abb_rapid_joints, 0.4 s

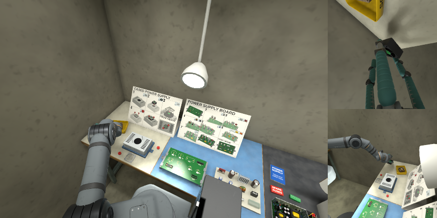R joints -36 91 82 60 89 40 -51, 688 -333 96, 80 -16 -58, -57 11 -81, 70. Torso joints 865. Base. Camera -25 92 888, 32 -69 -65, -91 -42 0
MoveAbsJ [-36.0,91.0,81.9,59.5,89.0,40.4,-51.1], vmax, fine, tool0;
g_MoveTo 70.1;
Set_torso [865.4];
Set_base [0.0,0.0,0.0];

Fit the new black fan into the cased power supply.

MoveAbsJ [-37.2,100.6,73.4,68.9,78.2,48.3,-53.4], vmax, fine, tool0;
g_MoveTo 66.2;
Set_base [-0.1,0.0,0.0];
